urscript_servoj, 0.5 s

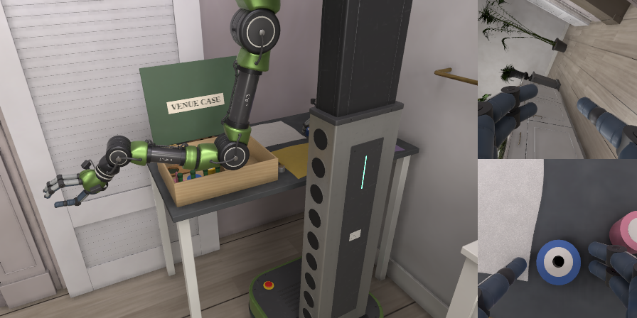R joints 28 -16 117 49 -99 55, 430 -270 34, 50 4 -87, 9 -100 0, 69, tips 0 -44 145, 12 42 146, -12 43 146. L joints 79 8 98 6 -65 19, 192 843 145, 3 98 -21, 31 -21 -93, 44, tips 0 31 146, 12 -30 147, -12 -30 147. Torso joints 629. Base. Camera -848 729 715, 80 -38 -46, -45 -89 -4
servoj([0.4886, -0.2765, 2.0388, 0.8569, -1.7280, 0.9571]) # right
rq_move(115) # right
set_thumb([0.000, -0.044, 0.145]) # right
set_index([0.012, 0.042, 0.146]) # right
set_middle([-0.012, 0.043, 0.146]) # right
servoj([1.3720, 0.1313, 1.7111, 0.1001, -1.1424, 0.3387]) # left
rq_move(167) # left
set_thumb([0.000, 0.031, 0.146]) # left
set_index([0.012, -0.030, 0.147]) # left
set_middle([-0.012, -0.030, 0.147]) # left
set_torso([0.629])
set_base([0.000, 0.000, 0.0000])

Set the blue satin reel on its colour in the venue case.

servoj([0.4892, -0.2766, 2.0106, 0.8536, -1.7097, 0.9352]) # right
rq_move(150) # right
set_thumb([0.000, -0.034, 0.145]) # right
set_index([0.012, 0.034, 0.146]) # right
set_middle([-0.012, 0.034, 0.146]) # right
rq_move(165) # left
set_thumb([0.000, 0.031, 0.145]) # left
set_index([0.012, -0.031, 0.147]) # left
set_middle([-0.012, -0.031, 0.147]) # left
set_base([0.000, 0.000, 0.0002])
